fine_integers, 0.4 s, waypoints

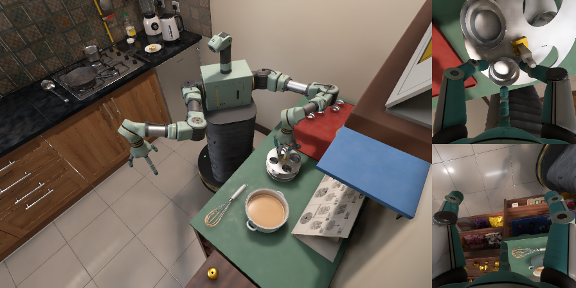R 427 -485 188, 0 0 -100, 0 100 0, 142, tips 0 -82 147, 71 41 147, -71 41 147. L 439 216 109, 1 0 -100, 77 -64 0, 61, tips 0 39 146, 34 -19 146, -34 -19 146. Base. Camera 1110 -201 1069, -63 6 -77, 17 98 -6
42667,-48466,18800,-6,-31399,-13,14210,0,-8183,14668,7071,4081,14673,-7070,4080,14674,43915,21646,10856,-28450,-13313,-133,6144,0,3867,14625,3362,-1925,14621,-3376,-1904,14612,0,0,0

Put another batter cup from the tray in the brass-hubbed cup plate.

42666,-48453,18805,-6,-31396,-2,14210,0,-8180,14669,7068,4079,14675,-7068,4079,14675,43909,21800,14636,-28445,-13309,-135,6465,0,4127,14625,3536,-2057,14621,-3601,-2079,14612,10,-18,-2
